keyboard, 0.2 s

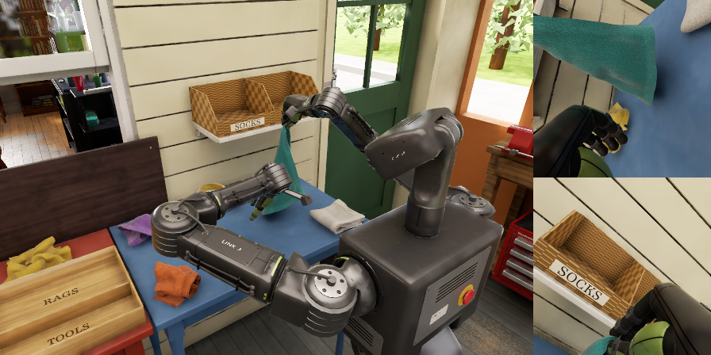R 57 377 1081, -24 85 48, -42 -53 73, 0, tips 16 39 125, 21 55 127, 4 53 127, -12 47 122, -28 49 109. L -46 597 930, -47 88 12, -14 6 -99, 49, tips 15 -15 124, 21 -79 125, 4 -79 125, -13 -80 122, -28 -82 109. Base. Camera 1536, -1 46 89, 100 2 0

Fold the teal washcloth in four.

R> a1 r6 i1 e2 x1 L> d11 r2 k1 e3 j6
